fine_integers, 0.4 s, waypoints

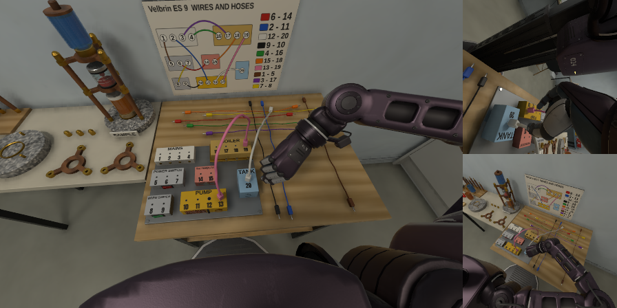R 299 -110 153, 27 45 -85, -87 50 -1, 17, tips 13 18 104, 13 60 105, 5 36 62, -8 34 56, -18 33 50. Base. Head -5 57. Camera 120 -9 518, 54 -4 -84, -8 -100 0
29854,-10954,15323,-13195,22854,3653,1731,1276,1815,10419,1306,5989,10505,510,3624,6218,-813,3379,5577,-1775,3282,5000,0,0,0,-839,9994

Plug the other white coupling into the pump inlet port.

30597,-11760,18326,-13356,25133,2207,1748,1286,1793,10421,1300,6025,10479,470,3635,6184,-816,3385,5591,-1752,3283,5002,-16,15,-3,-861,9989
